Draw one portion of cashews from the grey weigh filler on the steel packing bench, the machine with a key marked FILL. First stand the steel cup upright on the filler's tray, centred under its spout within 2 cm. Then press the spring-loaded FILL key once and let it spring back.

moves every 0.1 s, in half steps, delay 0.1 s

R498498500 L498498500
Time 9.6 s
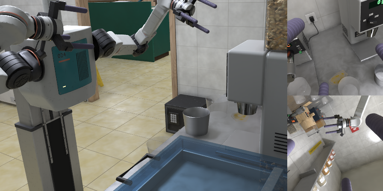C520 R450542522559523577420531552116e327575464 L566553614560533427424496435116e486595723

R504506506496500498500
R515518513490500497492
R530534524482498497500
R544550535474498496490 L498498502
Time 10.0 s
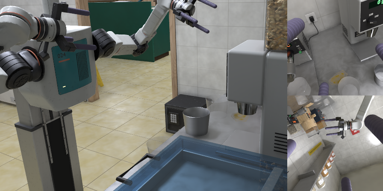C520 R454546525559528576421536549108e330572463 L566553614560533427424497435116e486595723

R555562543467498492500
R561568544465498490494
R561568544463500490500
R561568544463500492494
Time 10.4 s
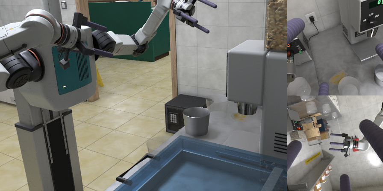C520 R468561534560543568422552536096e340559459 L567553614560533427424496435116e486595723

R561568544463500492500
R563570544463500490495
R561564540465500490500e590430498
R555558537467498492500e592440502
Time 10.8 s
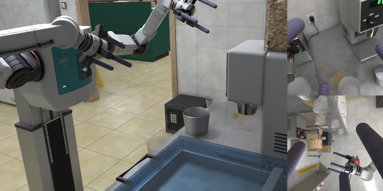C520 R482576544562556555425564519085e359542457 L567553614560533427424496435116e486595723

R548552533471498492494e589432516
R544548531473500492500e582422529
R542544529473500492500
R542544529474500494494
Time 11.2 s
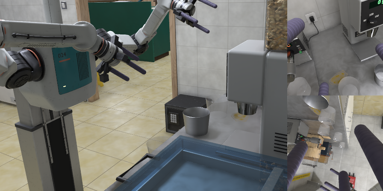C520 R493588551564563544428570503079e378526462 L567553614560533427424496435116e486595723

R544544529474500494500
R546546527473500492500
R546548527473500492494
R550550531471500492500e613494543
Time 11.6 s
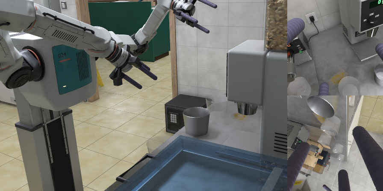C520 R503599557566568531431572488067e398513475 L567553614560533427424496435116e486595723

R554554535467500492494e626526532
R561558538465500490500e637544535
R565560540465498488494e635552545
R565560542465498488500e630558556
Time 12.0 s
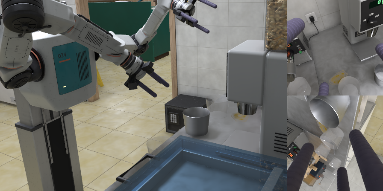C520 R517612566570570514436570469055e426520483 L567553614560533427424496435116e486595723

R563560540463500490495e620564564
R559554538465500490500e601550578
R550548535469500490500e580528589
R540536527477500491500e557512580
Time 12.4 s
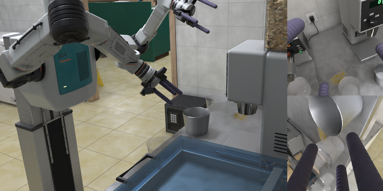C520 R530625574574568497440563451050e448530500 L567553614560533427424496435116e486595723

R527524516484500495500
R512510507492500497500
R502502500498500498497
hold
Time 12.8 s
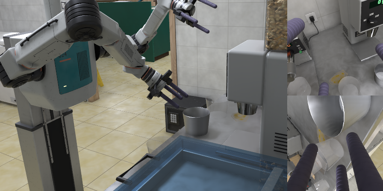C520 R534629577575566492442561446050e453531508 L567553614560533427424496435116e486595723

hold
hold
hold
hold
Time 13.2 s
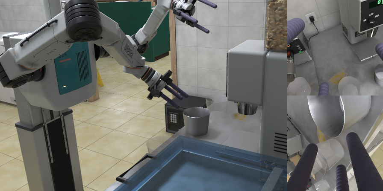C520 R534629577575566493442561446050e453531508 L567553614560533427424496435116e486595723

hold
hold
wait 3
R494496498
hold
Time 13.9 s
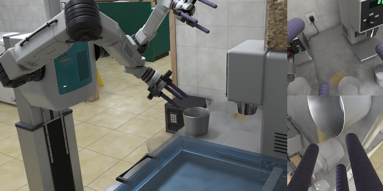C520 R534629577575566493442561446047e453531507 L567553614560533427424496435116e486595723

hold
hold
R508508499
R520520497
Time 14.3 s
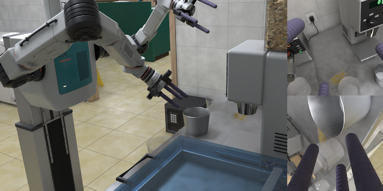C520 R534628576575566493442561446047e453531508 L567553614560533427424496435116e486595723

R536536494
R550546493500500498497
R552546495500498498497
R546540495500498498497
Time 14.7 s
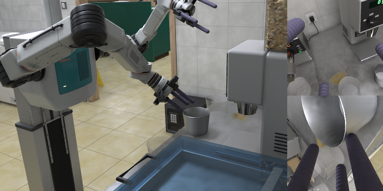C520 R543637575575565492442561446044e458540510 L567553614560533427424496435116e486595723

R532530498
R520518497500500500460
R510508497500500500460
R504502500500500500474
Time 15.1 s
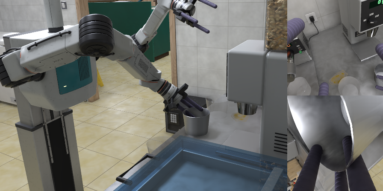C520 R551643574575565493442561445014e461544511 L567553614560533427424496435116e486595723

hold
hold
hold
R498498500
R498488500
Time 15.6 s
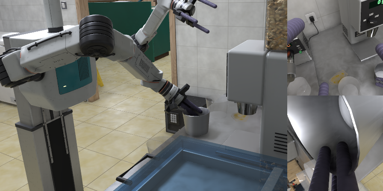C520 R551644574575566492442560445012e461544511 L567553614560533427424496435116e486595723

R500476498
R505466492
R511462485
R513470481
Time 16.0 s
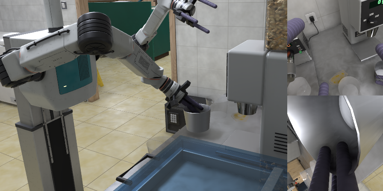C520 R553638573575565493442561445012e459541510 L567553614560533427424496435116e486595723

R513482481
R507490489
hold
hold
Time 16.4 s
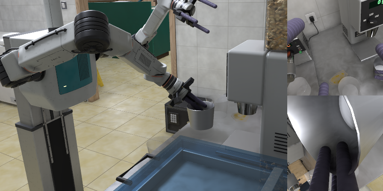C520 R555636570575565493442561446012e458540508 L567553614560533427424496435116e486595723

hold
R505498490
R517498477
R532498462
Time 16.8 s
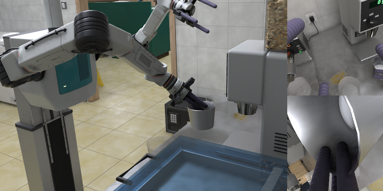C520 R557636568575565493442561445012e458541507 L567553614560533427424496435116e486595723

R543498449
R552498436e498528474
R558498430
R559498428
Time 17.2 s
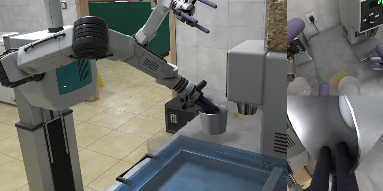C520 R569636555575566493442560446012e457546502 L567553614560533427424496435116e486595723

R560496430500500498500
R558496434
R554498436
R543498447
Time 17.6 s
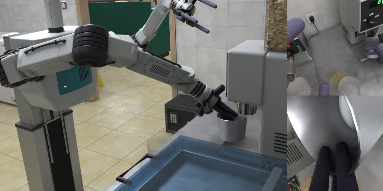C520 R582636540575565493442561446012e458551500 L567553614560533427424496435116e486595723

R530496462
R519498477
R509504487
R504508494
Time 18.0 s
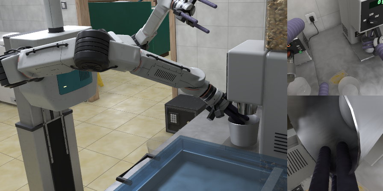C520 R588637534575565493442561446012e459554500 L567553614560533427424496435116e486595723

R500508496
hold
R496500498
hold
hold
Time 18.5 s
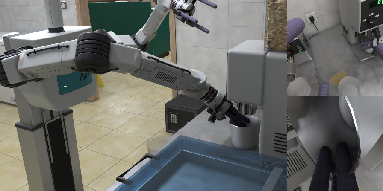C520 R588638534576565493442561446012e459555500 L567553614560533427424496435116e486595723

R498500498500500500519
hold
hold
R496498500
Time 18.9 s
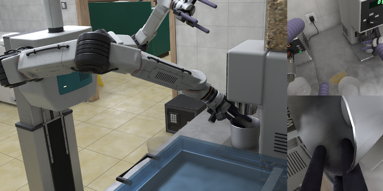C520 R588639534575565493442561446031e459555500 L567553614560533427424496435116e486595723

R490492501
R478480501
R460466503
R442450504
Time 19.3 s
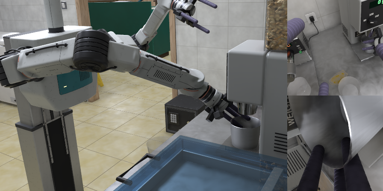C520 R584635534576565493442561445031e456551497 L567553614560533427424496435116e486595723

R430436505
R426424503e454438469
R432418498500500500493e450438471
R441410490e448438477
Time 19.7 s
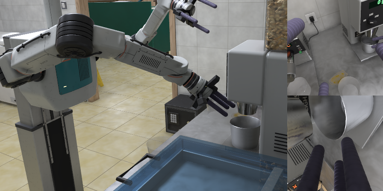C520 R569620535576564493443561445031e446537490 L567553614560532427424496435116e486595723

R449404485500500502486e445438482
R455402481e443442484
R468404476500500502496e449454487
R488412469
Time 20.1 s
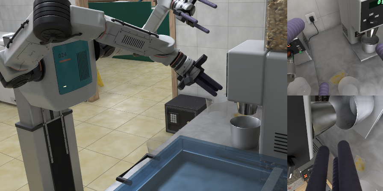C520 R560599531576565493443561445013e433524486 L567553614560533427424496435116e486595723

R508434467
R520460473
R517482483
R508492493
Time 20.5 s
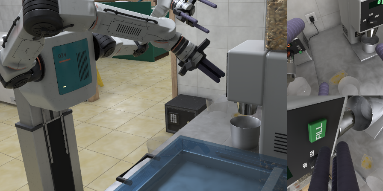C520 R563590525575565493442561445013e431522485 L567553614560533427424496435116e486595723

hold
hold
hold
R496498498
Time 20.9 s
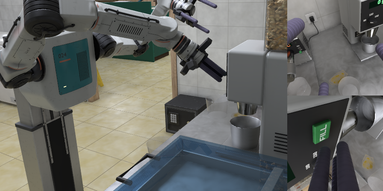C520 R563589525575565493442561445013e431522486 L567553614560533427424496435116e486595723

R498500496
R503500492
R509500487
R511500487
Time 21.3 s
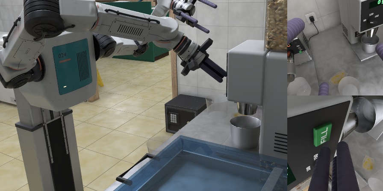C520 R565590523575565493442561445013e431523485 L567553614560533427424496435116e486595723

R511498489
R507498491
R504498494
R502498496
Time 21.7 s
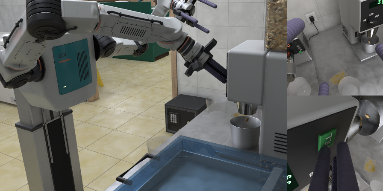C520 R567590522575565493442561445013e432524485 L566553614560533427424496435116e486595723

hold
R496498500
R488498505
R479498511
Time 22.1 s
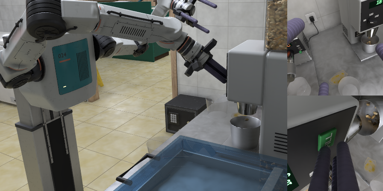C520 R566590522575565493442561445013e432524485 L567553614560533427424496435116e486595723

R469496518
R454490525
R440482530500500500521
R428478533
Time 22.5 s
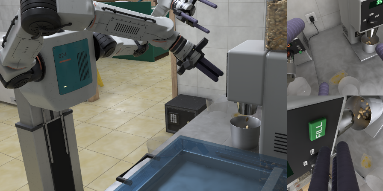C520 R557588527576565493442561445013e427519485 L567553614560533427424496435116e486595723

R422478537500500500540
R430480535500500500536
R442484528500500500524
R459490517
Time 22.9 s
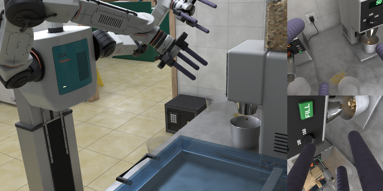C520 R543584535576564493443561445070e418513484 L566553614560533427424496435116e486595723

R473494510
R486496505
hold
hold
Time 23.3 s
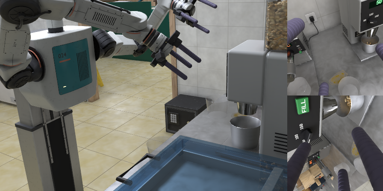C520 R539583536576565493443561445070e416512485 L567553614560533427424496435116e486595723

hold
R496498500
hold
hold
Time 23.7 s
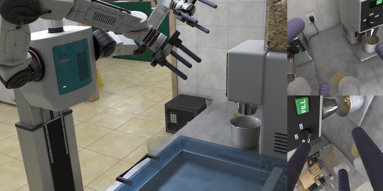C520 R539583536576565493442561445070e416512485 L567553614560533427424496435116e486595723

hold
hold
hold
hold
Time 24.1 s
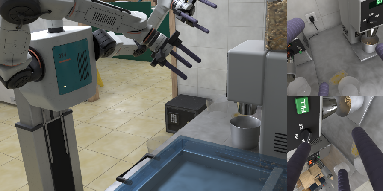C520 R539583536576565493442561445070e416512485 L567553614560533427424496435116e486595723

hold
hold
hold
hold
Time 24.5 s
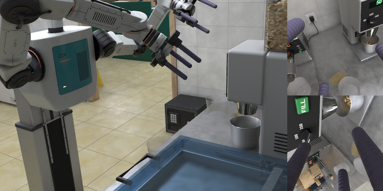C520 R539583536576565493442561445070e416512485 L567553614560533427424496435116e486595723

done
